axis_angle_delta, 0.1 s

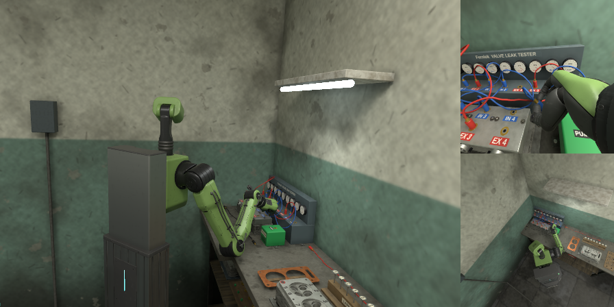R 592 -262 938, 58 30 -76, 59 -79 14, 2, tips 18 34 106, 18 57 108, 7 46 62, -10 44 55. Base. Camera -886 -889 1513, 84 51 -16, 52 -85 5

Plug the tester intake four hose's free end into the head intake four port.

position: 3.7 4.1 0.2; rotation: 0.82 -0.57 -0.06 16.2; gripper: 0.0; thumb: 0.2 1.6 -0.8; index: 0.4 -1.6 -1.1; middle: 0.0 0.0 0.0; ring: 0.0 -0.1 0.0
base: 0.0 0.0 0.0
